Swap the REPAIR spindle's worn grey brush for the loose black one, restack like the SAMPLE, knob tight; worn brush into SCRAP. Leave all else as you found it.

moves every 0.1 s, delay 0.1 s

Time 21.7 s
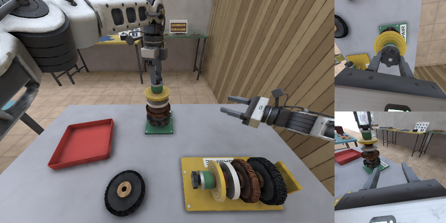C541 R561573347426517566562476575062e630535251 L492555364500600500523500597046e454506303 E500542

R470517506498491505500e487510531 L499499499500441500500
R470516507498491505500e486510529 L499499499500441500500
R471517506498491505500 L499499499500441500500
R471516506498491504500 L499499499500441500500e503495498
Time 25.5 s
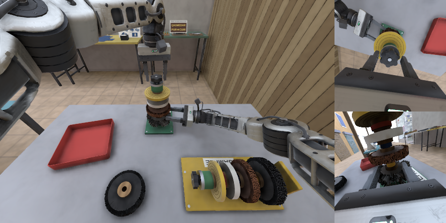C541 R501600363402500518518500598062e578562297 L491555364500600500400500510060e454507303 E500542

R487500502 L500500500500559500500
R488500503 L500500500500559500500e500500500
R489500502 L500500500500559500500
R490499502 L500500500500559500500
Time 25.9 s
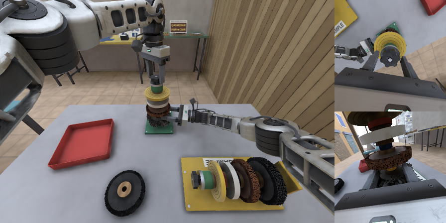C541 R496600364402500518518500598062e574562298 L491555364500600500436500577060e453507303 E500542

R491500502 L500500500500559500500
R492500502 L500500500500559500500
R493500501 L500500500500559500500
R494500501 L500500500499559500500
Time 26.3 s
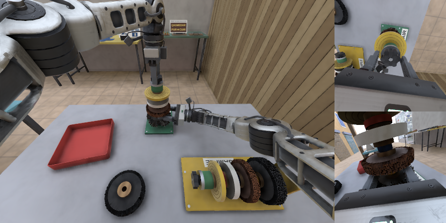C541 R492600365402500518518500598062e571563298 L491555364500600500521500598060e453508304 E500542

R495500501 L500500500499559500500
R496500501 L500500500500557500500
R497500500 L500500500500549500500
R498500500 L500501500500538500500
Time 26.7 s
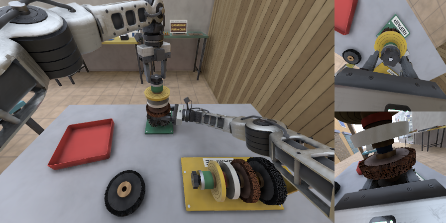C541 R490600365402500518518500598062e568563298 L491555364500600500589500546060e453509304 E500542

L500501500500522500500
hold
hold
hold
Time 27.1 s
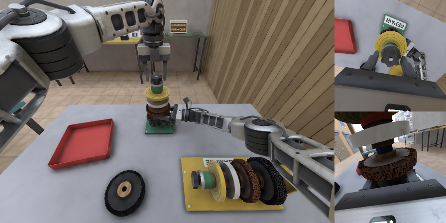C541 R489600365402500518518500598062e568563298 L491555364500600500599500511060e453510304 E500542

R500500500500500500460 L500500500500500500480
R500500500500500500460
R500500500500500500460
L499499500
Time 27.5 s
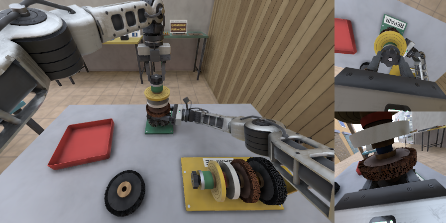C541 R489600365402500518518500598062e568563298 L491555364500600500599500511046e452510304 E500542

hold
R500500500500500500465
hold
hold
L499499500500486500500
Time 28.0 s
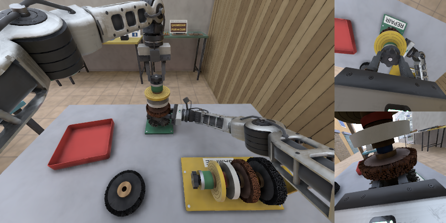C541 R489600365402500518518500598030e568563298 L492555364500600500599500511046e453510304 E500542

L499499500500462500500
L499499500500446501500e501494497
L499499500500441501500
L499499500500440500500
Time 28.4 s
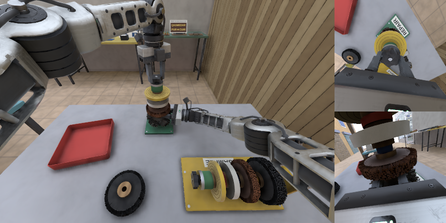C541 R489600365402500518518500598030e568563298 L492555364500600500577500564046e453509304 E500542

L498499500500440500500
L498499500500440501500
L498499499500440501500
L498499499500440500500
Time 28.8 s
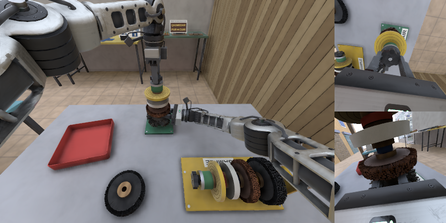C541 R489600365402500518518500598030e568563298 L492555365500600500497500600046e453508304 E500542

L498499499499441500500
L498499499499441500500
L498499499500440500500
L498499498499440500500
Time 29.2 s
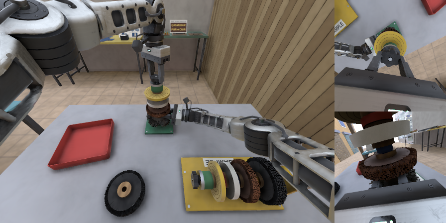C541 R489600365402500518518500598030e568563298 L492555365500600501414500551046e453507303 E500542

L499499498499440500500e502495498
L499499498500440500500
L499499498500440500500
L499499498499440500500
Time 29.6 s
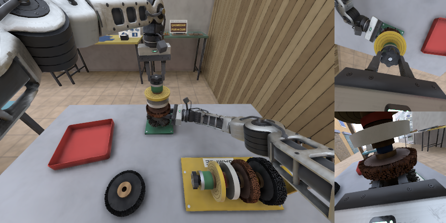C541 R489601365402500518518500598030e568563298 L491555365500600500403500475046e454506303 E500542

L499499498500441500500
L499499498500441500500
L500499499500440500500
L500499499500440500500
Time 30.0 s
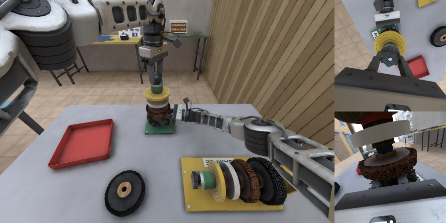C541 R489601365402500518518500598030e568563298 L491555365500600500459500409046e455505302 E500542

L500499499500440499500
L500499499500446500500e502494496
L500499499500455500500
L500499499500469500500
